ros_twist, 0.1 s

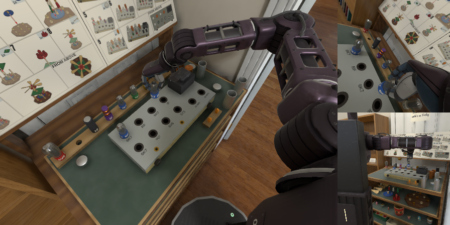R 432 -398 160, 0 0 -100, 100 5 0, 20, tips 13 22 104, 21 53 105, 6 55 105, -9 36 47, -18 35 43. Base. Camera 255 -15 614, 17 -54 -83, -96 -29 -1

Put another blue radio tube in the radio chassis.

twist: {linear: {x: 0.012, y: 0.083, z: -0.090}, angular: {x: 0.01, y: 0.01, z: 0.18}}
gripper: {position: 0.005}
thumb: {thumb_x: 0.000, thumb_y: 0.000, thumb_z: 0.000}
index: {index_x: 0.000, index_y: 0.000, index_z: 0.000}
middle: {middle_x: 0.000, middle_y: 0.000, middle_z: 0.000}
ring: {ring_x: 0.000, ring_y: 0.000, ring_z: 0.000}
little: {little_x: 0.000, little_y: 0.000, little_z: 0.000}
cmd_vel: {linear: {x: 0.000, y: 0.000}, angular: {z: 0.00}}
